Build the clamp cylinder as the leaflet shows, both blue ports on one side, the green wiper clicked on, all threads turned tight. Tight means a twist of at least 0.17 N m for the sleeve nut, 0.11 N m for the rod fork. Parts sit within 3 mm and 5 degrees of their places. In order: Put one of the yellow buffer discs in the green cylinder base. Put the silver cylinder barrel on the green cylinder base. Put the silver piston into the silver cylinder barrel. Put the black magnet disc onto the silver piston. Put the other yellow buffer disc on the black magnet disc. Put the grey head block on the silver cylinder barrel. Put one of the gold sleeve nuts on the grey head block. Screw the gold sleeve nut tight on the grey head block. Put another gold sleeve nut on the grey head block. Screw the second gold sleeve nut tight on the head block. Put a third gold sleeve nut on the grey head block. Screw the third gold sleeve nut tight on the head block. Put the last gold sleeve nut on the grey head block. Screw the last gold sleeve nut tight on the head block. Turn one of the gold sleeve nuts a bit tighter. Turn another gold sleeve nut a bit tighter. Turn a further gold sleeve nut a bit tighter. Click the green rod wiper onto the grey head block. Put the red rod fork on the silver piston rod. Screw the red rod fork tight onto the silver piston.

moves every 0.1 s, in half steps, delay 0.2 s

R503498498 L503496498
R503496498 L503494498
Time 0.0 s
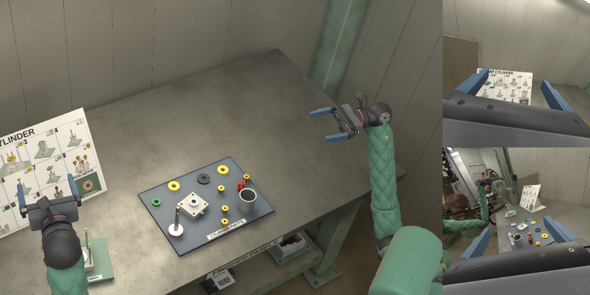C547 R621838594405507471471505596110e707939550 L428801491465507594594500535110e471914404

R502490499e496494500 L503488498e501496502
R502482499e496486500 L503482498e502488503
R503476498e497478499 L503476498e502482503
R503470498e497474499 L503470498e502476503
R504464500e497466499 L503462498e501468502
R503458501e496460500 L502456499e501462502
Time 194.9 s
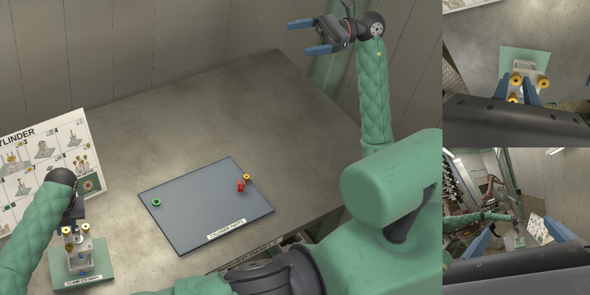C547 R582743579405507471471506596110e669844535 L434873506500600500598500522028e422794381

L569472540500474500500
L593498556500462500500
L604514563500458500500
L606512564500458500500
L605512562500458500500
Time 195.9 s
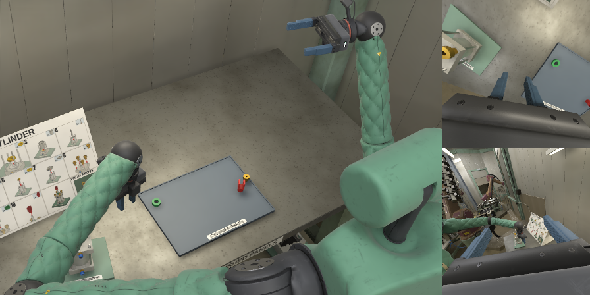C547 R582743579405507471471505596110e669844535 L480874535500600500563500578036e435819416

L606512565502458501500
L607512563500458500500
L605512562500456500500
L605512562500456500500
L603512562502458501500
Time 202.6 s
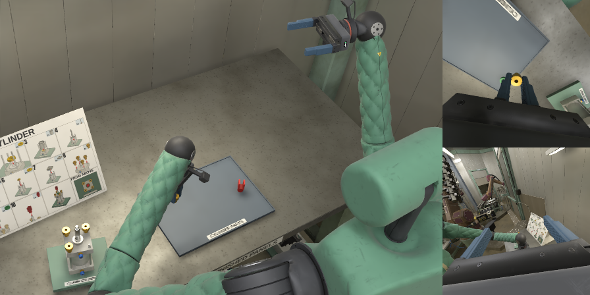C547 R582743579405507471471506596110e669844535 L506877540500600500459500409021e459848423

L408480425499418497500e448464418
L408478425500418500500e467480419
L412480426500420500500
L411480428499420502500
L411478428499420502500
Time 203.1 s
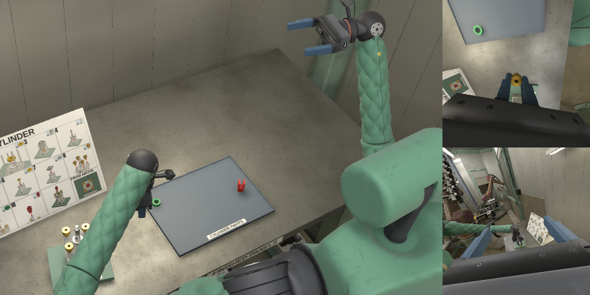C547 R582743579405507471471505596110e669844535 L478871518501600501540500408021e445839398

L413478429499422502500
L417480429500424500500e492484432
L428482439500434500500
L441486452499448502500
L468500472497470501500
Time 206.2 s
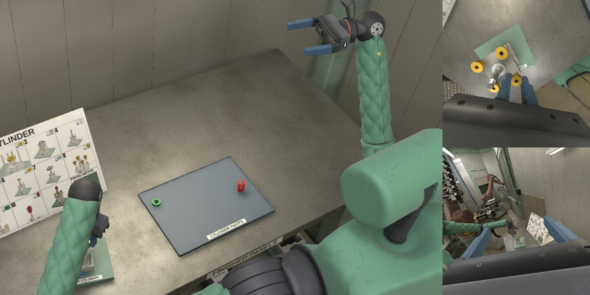C547 R582743579405507471471505596110e669844535 L451874496500600500592500460021e443834371

L501500498
hold
hold
hold
L504500498
L504504498
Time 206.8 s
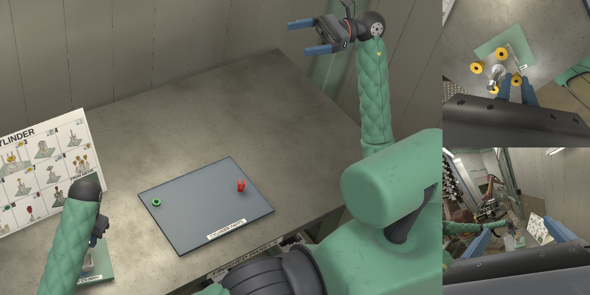C547 R582743579405507471471506596110e669844535 L451875496500600500592500460021e443835371

L503506499
L501504498500508500500
L503502499500550500500
L503502499500594500500
L503502499500614500500e462448511
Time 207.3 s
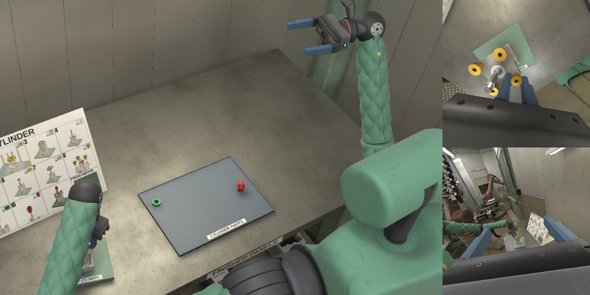C547 R582743578405507471471505596110e669844535 L451876496500600500579500438021e442833370

L503502499500618500500
L503502499500618500500
L503502499500616500500
L503502499500614500500
L503502499500612500500
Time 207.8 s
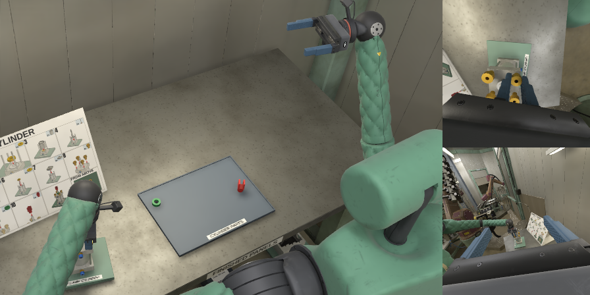C547 R582743579405507471471506596110e669844535 L451876496500600500493500400021e433819371

L503502499500614500500
L504502498502616501500
L504502498502616501500
L504502498500616500500
L504502498499614502500
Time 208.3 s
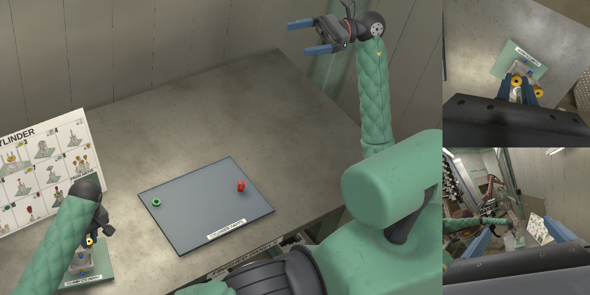C547 R582743579405507471471506596110e669844535 L451876497500600500410500456021e428810372

L504502498500616500500
L504502498500616500500
L504502498500616500500
L504502498500616500500
L502502497500614500500
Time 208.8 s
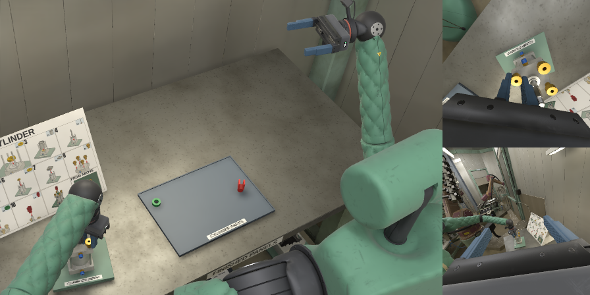C547 R582743579405507471471505596110e669844535 L451876497500600500423500564021e426804373

L502502497500614500500
L502502497500616500500
L502502497502614501500
L502502497502614501500
L502502497500614500500
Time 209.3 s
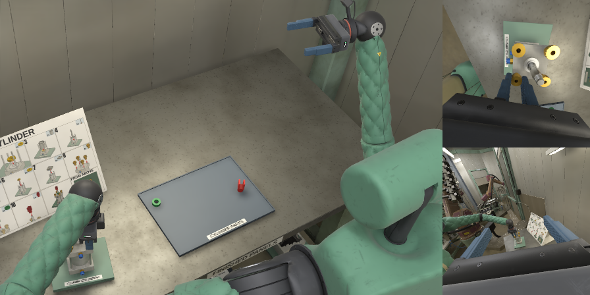C547 R582743579405507471471506596110e669844535 L451876496500600500508500600021e424799374

L501502498500614500500
L501502498500616500500
L501502498500616500500
L501502498502608501510
L501502498502574501508
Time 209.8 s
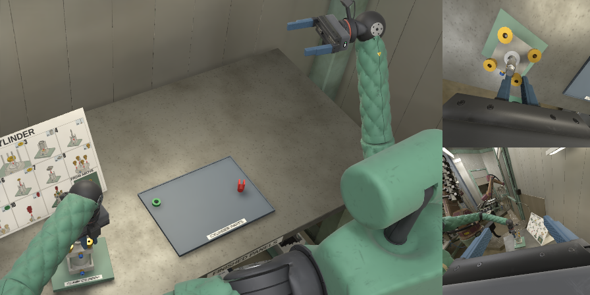C547 R582743579405507471471505596110e669844535 L451876496500600500590500543021e423796375

L501502498500530500500
L503500499500506500500
hold
L504494498
hold
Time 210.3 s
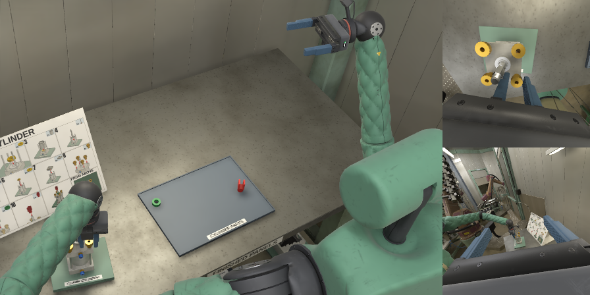C547 R582743579405507471471506596110e669844535 L451877496500600500599500512029e422795375

hold
hold
hold
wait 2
L503496499500454500500
L503496499500406500500
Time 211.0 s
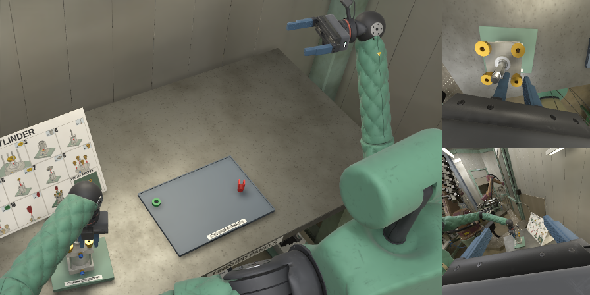C547 R582743579405507471471506596110e669844535 L451877496500600500599500512029e422795375

L503498499500388500500e505518510
L501496498500386500500
L501496498499388502500
L503498499499388502500
L503496499500386500500
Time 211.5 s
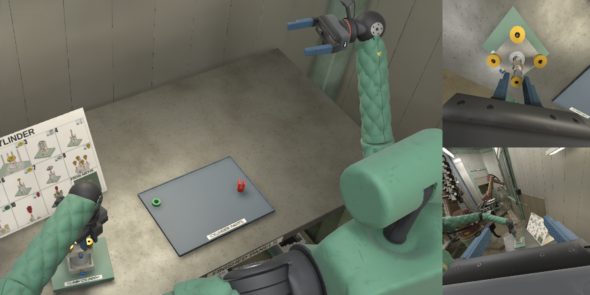C547 R582743579405507471471505596110e669844535 L451877496500600500547500588029e423797375

L501496498500388500500
L501496498500386500500
L503498499500386500500
L503496499500388500500
L503496499500386500500
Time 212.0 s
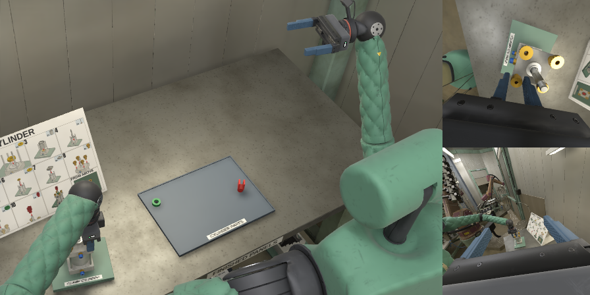C547 R582743579405507471471505596110e669844535 L451877496500600500447500585029e425802374

L503496499500386500500
L504498498500388500500
L501496498500388500500
L501496498500390500500
L503496499499388502500
